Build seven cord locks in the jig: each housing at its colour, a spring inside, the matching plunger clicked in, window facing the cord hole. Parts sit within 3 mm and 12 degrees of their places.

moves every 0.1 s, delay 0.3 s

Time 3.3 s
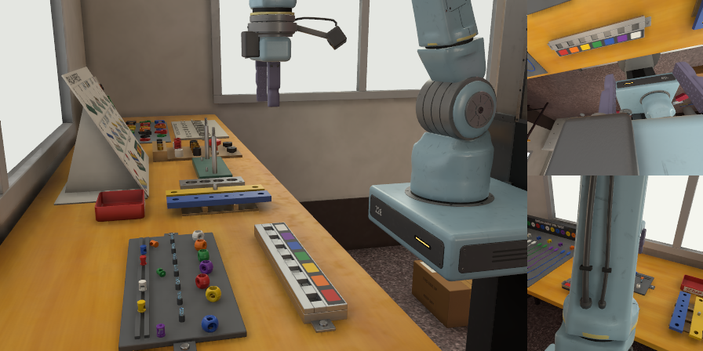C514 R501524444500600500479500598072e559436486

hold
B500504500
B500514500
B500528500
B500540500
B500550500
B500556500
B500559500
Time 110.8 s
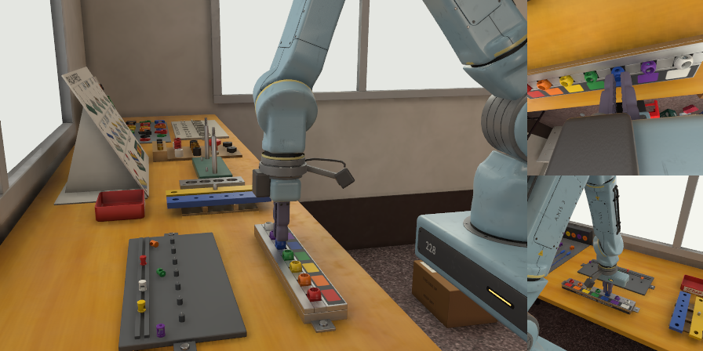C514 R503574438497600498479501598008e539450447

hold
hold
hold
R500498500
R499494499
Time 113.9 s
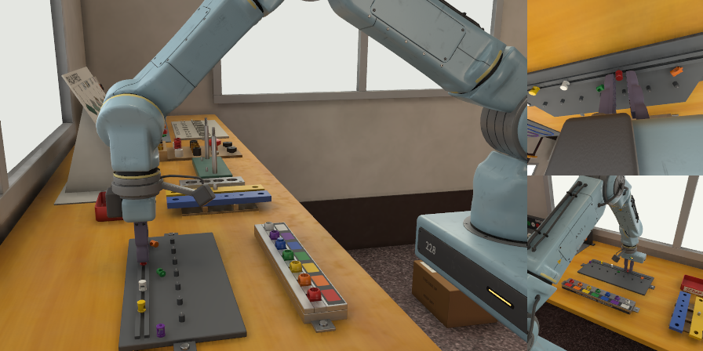C514 R453577426500600500482500598015e516475440

hold
hold
hold
hold
hold
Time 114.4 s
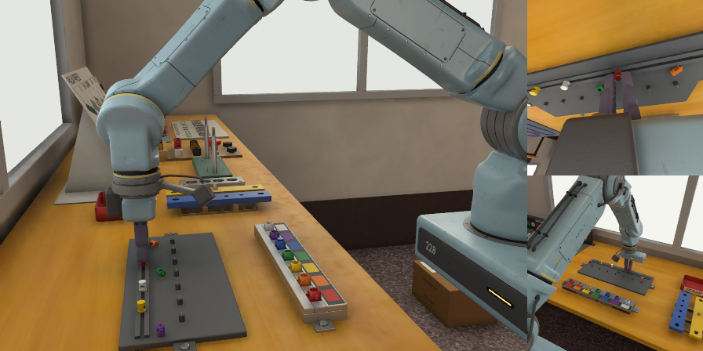C514 R453576426500600500482500598008e516475440

hold
R500496500
R501493500
R508490496500499499500
R516490492500499497500
R527491486501500496500
R537492482501500496500
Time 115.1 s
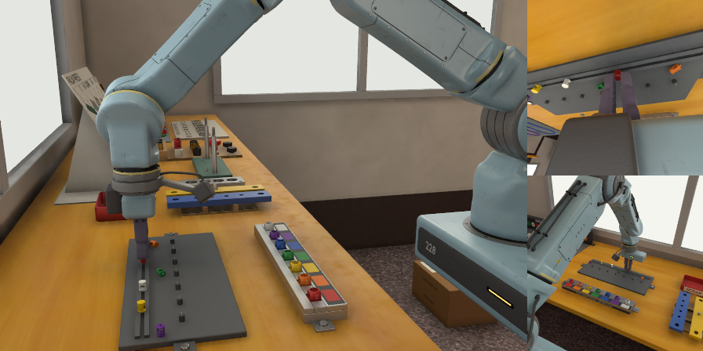C514 R454574426500600500482500598008e517473440

R541493479501500496500
R540494480501500496500
R540496480501499495500e516485492
R541496480501499495500e516487493
R541497480501500496500e516487490
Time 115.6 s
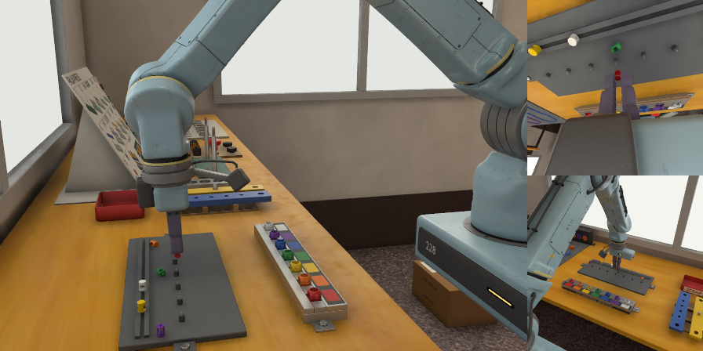C514 R469570418505600501481500598008e524465435

R541498479501500496500
R541498479501500495500
R540499480501499495500
R537500481500499496500
R533502483500500496500
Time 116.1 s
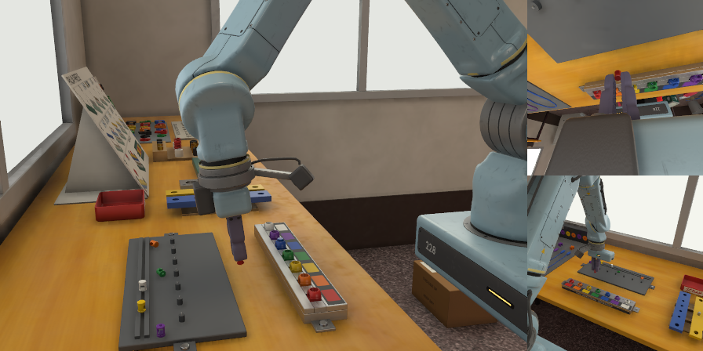C514 R491569407513599503480500598008e533458430

R524504488501500496500
R517505492501500496500
R508506496
R502507499
hold
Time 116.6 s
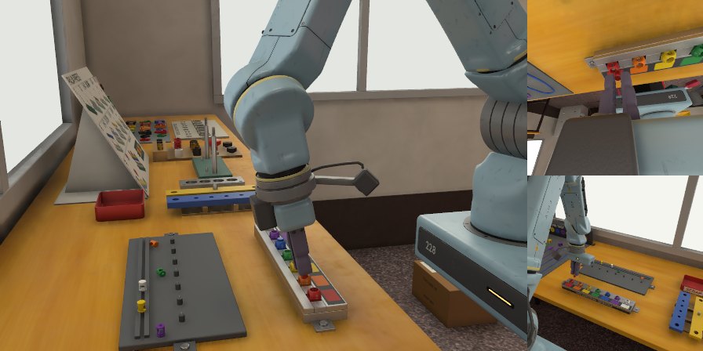C514 R511569397521598505480500598008e539455424

R500501500
hold
hold
R500501500
R500501500500500501500
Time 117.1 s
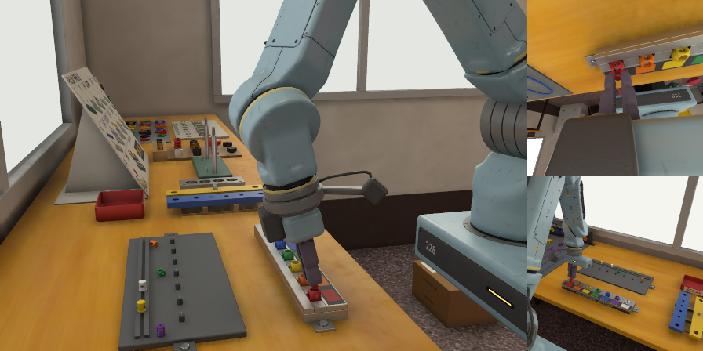C514 R512572396523597505480500598008e538456423

R500502500
R500502500499500501500
R500502500498500505500
R500502500498500511500
R501502500497500515500
R501503500497500516500
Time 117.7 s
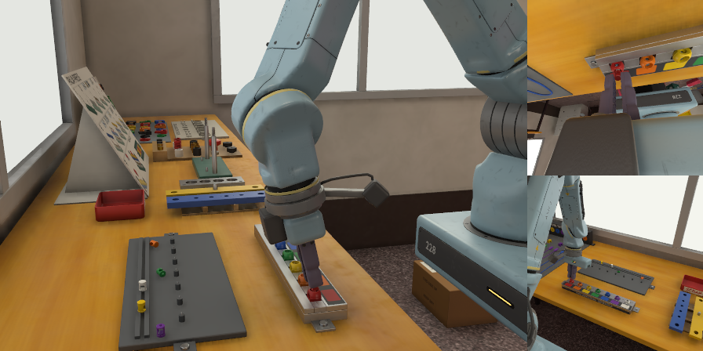C514 R512573396521598504480501598008e538456423

R501502501498500511500
R501502500
hold
R500501500
hold
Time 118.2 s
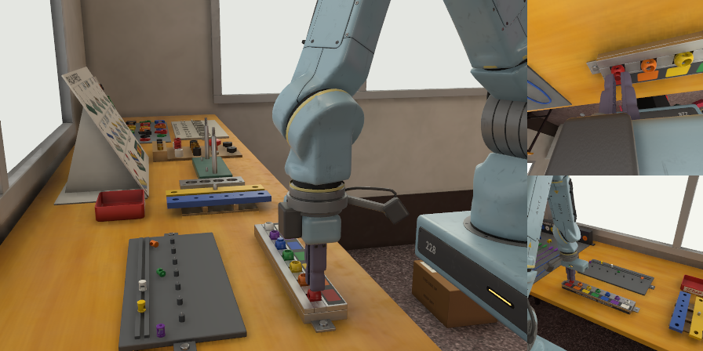C514 R512574396498600500480500598008e545452420

hold
hold
hold
R500502500
R500504500
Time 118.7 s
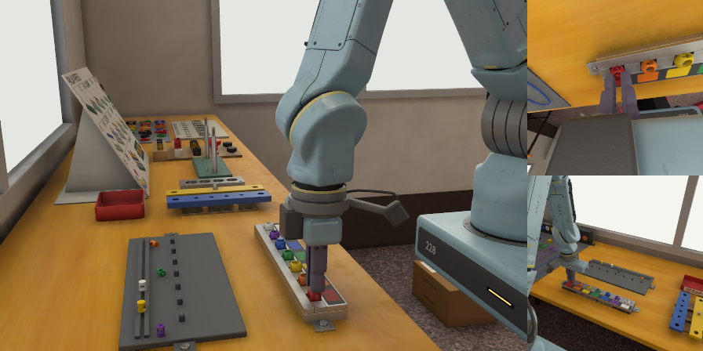C514 R512574396498600500480500598008e545452420

R500506500
R500507500
R500503500
R500499500
R500497500
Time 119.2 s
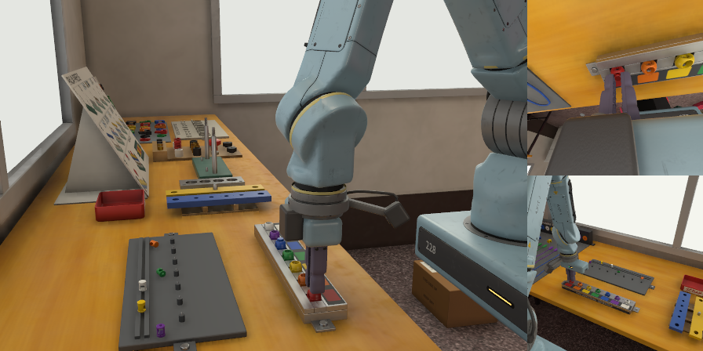C514 R512575396498600500480500598008e544452419

R500496500
R500497500
hold
hold
hold
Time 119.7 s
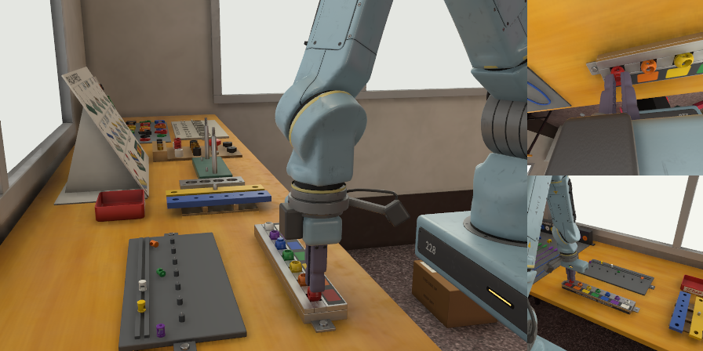C514 R512574396498600500480500598008e545452420

R500502500
R500503500
R500503500
R500501500500500500510
R500501500500500500507
hold
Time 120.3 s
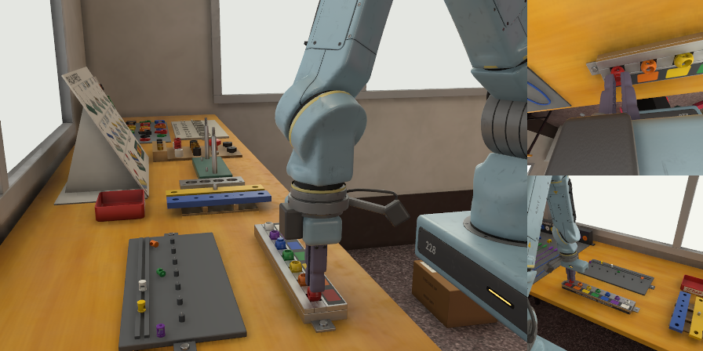C514 R512574396499600500480500598008e545452420

R500500500
hold
hold
hold
R500497500
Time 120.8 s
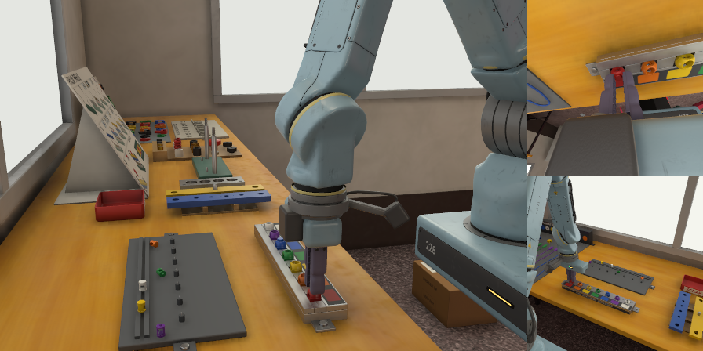C514 R512575396499600500480500598015e544452419

R498494499
R490492498500502500500
R478491498500505500500
R464493497500506500500
R453496496500507500500
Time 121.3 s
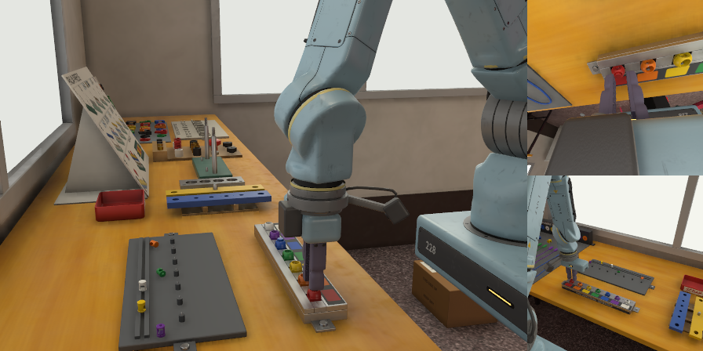C514 R510572396498600500481500598015e545452420

R449499495500508499500
R447500495500508500500
R448502496500507500500
R449503496500507500500
R452504496500508500500
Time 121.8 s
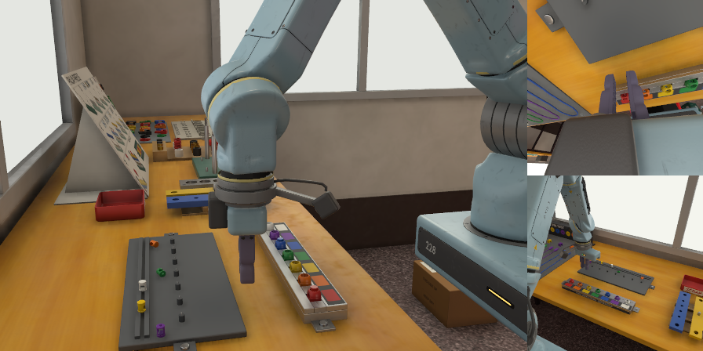C514 R489570394499600500493500600015e538457421

R459505496500508500500
R469507497500507500500
R480508498500505500500
R491505499499503501500
hold
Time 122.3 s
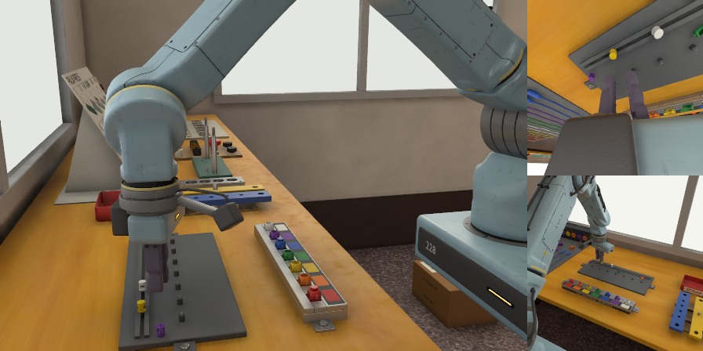C514 R464572392500600500507500600015e524471418

hold
hold
R500503499
R500506499500499500500
R500507500
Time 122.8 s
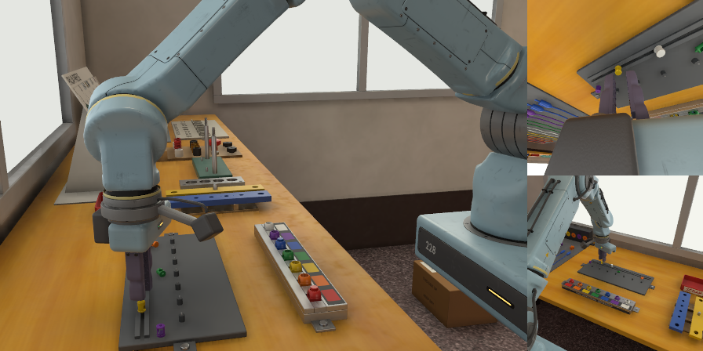C514 R460574392499600499511501599015e521476418

R500506500
hold
R500501500
R500500500500500500485
hold
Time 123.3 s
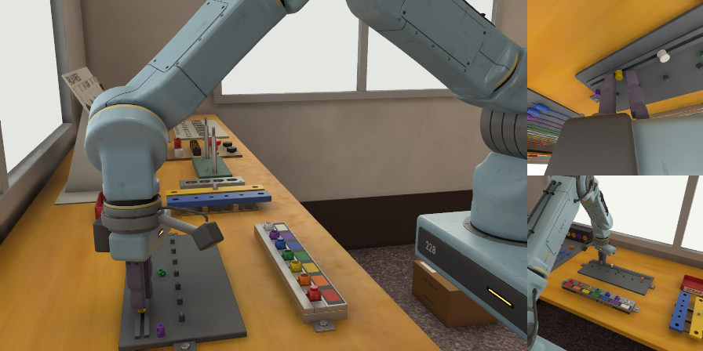C514 R460577392499600499510501600015e520477418

R500500500
hold
hold
hold
hold
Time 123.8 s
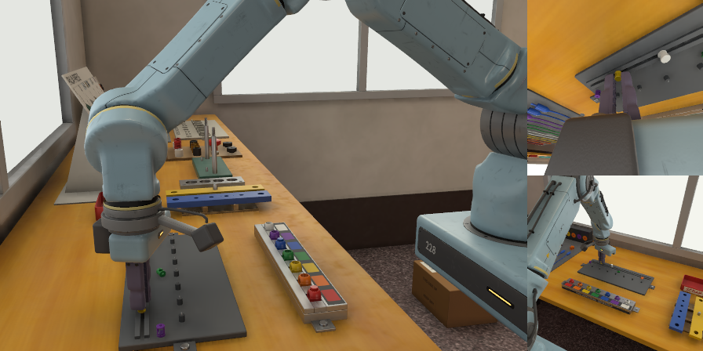C514 R460577392499600499510501600008e520477417

hold
R500496500
R501492501
R507490504501498498500
R516490508501496497500
R526490514501495496500
R534491519501494495500
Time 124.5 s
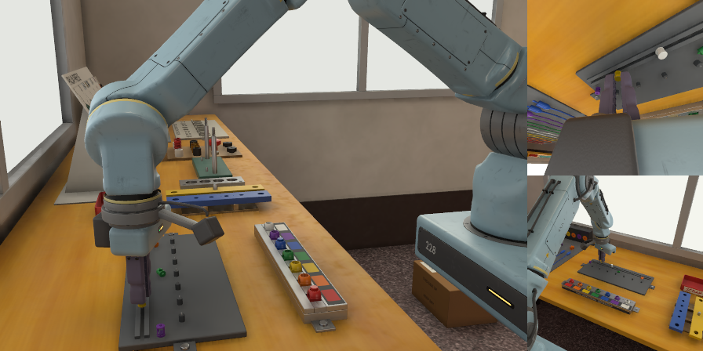C514 R461574392500600500510500600008e521476418

R538493521501493495500
R539494521501493495500
R539495521500494495500
R539496521500494494500
R539497521501494494500
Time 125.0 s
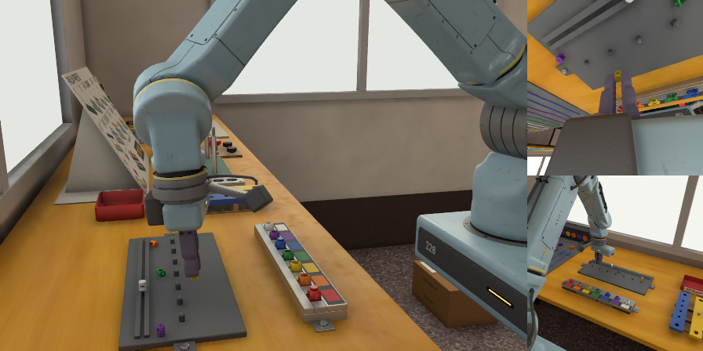C514 R479570402508600502497498600008e529463424

R538499520501494494500
R535500519500494495500
R531501517500494495500
R523504513500495495500
R515506508500495496500
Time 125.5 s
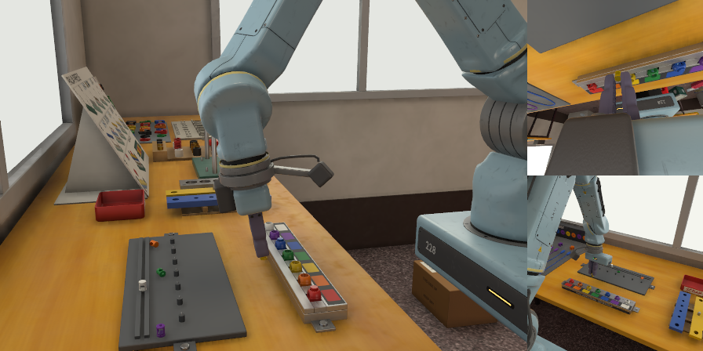C514 R500569413518598504486499599008e537454431

R507507504
R502506501500499499500
R500504500
hold
hold
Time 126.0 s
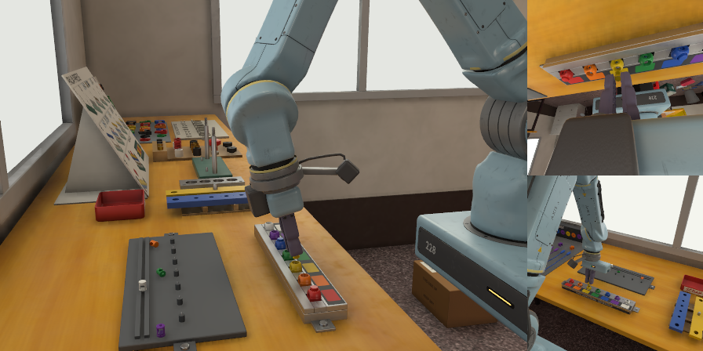C514 R507571417523597505479500598008e537454433

hold
R500500500500500501500
R500501500499501502500
R500502500
R500502500500500501500
R500502499499500505500
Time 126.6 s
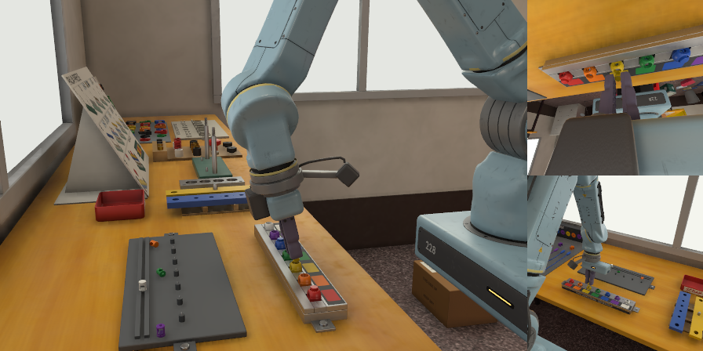C514 R507572417522598504480500598008e536454433

R500502499498500511500
R501502501497500515500
R501502500496500517500
R501502500498500511500
R501503500
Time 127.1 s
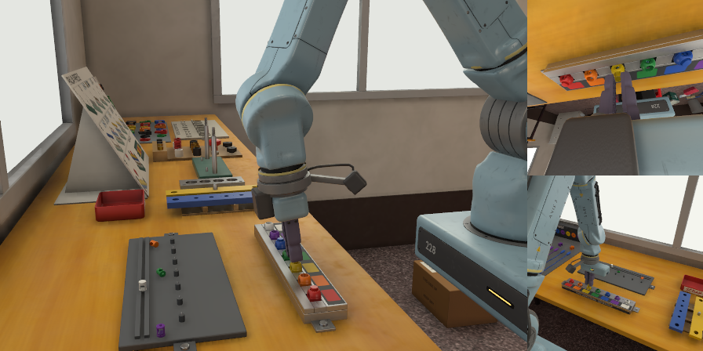C514 R508573417507600502480500598008e540452432

hold
hold
hold
R500502500
R500504500
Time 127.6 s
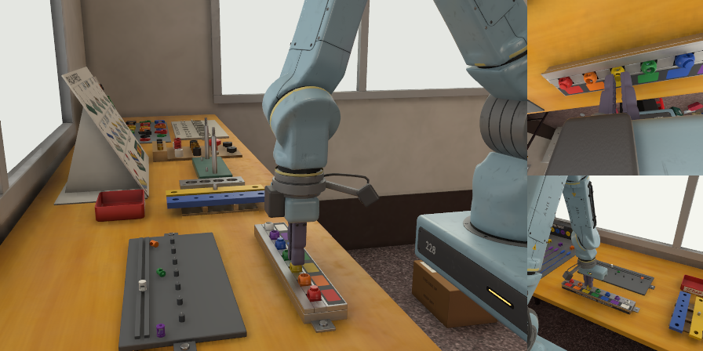C514 R508574417498600500480500598008e542451431

R500505500
R500506500
R500503499500500500500
R500500499
R500498500
